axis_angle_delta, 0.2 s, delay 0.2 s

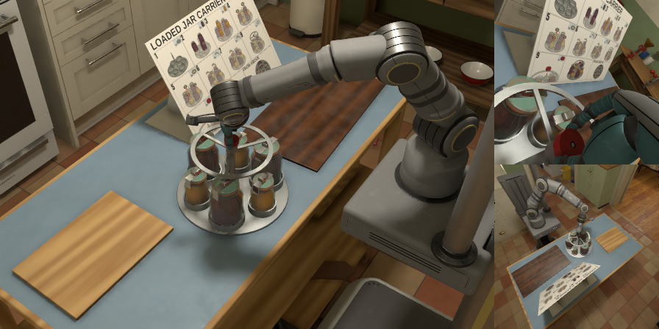R 449 217 970, 1 1 -100, 49 -87 0, 15, tips 12 19 104, 18 57 106, 6 38 53. Base. Camera -148 986 1816, 42 -59 -69, -81 -59 0

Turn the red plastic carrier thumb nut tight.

position: -0.2 -0.1 0.1; rotation: -0.02 0.01 -1.00 10.1; gripper: 0.0; thumb: 1.1 2.2 -0.7; index: -0.3 -2.2 -0.8; middle: 0.0 0.0 0.1
